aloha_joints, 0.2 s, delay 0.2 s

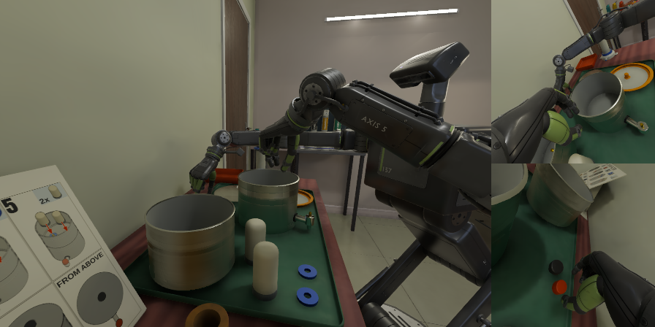R joints 89 32 -87 43 105 -58 -40, 694 -266 60, 7 -8 -99, 72 69 0, 29, tips 15 17 124, 15 78 125, 6 43 74, -10 40 66, -22 39 60. L joints 91 25 -63 78 104 -74 -18, 525 1 229, -1 -19 -98, -28 94 -18, 20, tips 15 -30 124, 24 -65 125, 6 -65 125, -10 -41 65, -21 -39 59. Torso joints 317. Base. Camera 766 503 359, -28 -93 -23, -96 28 1
[1.591, 0.434, -1.095, 1.369, 1.816, -1.283, -0.317, 0.21, 0.015, -0.030, 0.124, 0.024, -0.065, 0.125, 0.006, -0.065, 0.125, -0.010, -0.041, 0.065, -0.021, -0.039, 0.059, 1.554, 0.559, -1.510, 0.754, 1.824, -1.007, -0.694, 0.30, 0.015, 0.017, 0.124, 0.015, 0.078, 0.125, 0.006, 0.043, 0.074, -0.010, 0.040, 0.066, -0.022, 0.039, 0.060, 0.317, 0.000, 0.000, 0.000]

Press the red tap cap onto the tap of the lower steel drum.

[1.523, 0.265, -1.024, 1.081, 1.960, -1.451, -0.823, 0.27, 0.015, -0.026, 0.124, 0.023, -0.067, 0.126, 0.007, -0.067, 0.125, -0.010, -0.040, 0.066, -0.021, -0.039, 0.059, 1.550, 0.556, -1.509, 0.749, 1.823, -1.001, -0.697, 0.31, 0.015, 0.016, 0.124, 0.016, 0.078, 0.125, 0.006, 0.043, 0.075, -0.010, 0.040, 0.066, -0.021, 0.038, 0.060, 0.317, 0.000, 0.000, 0.000]
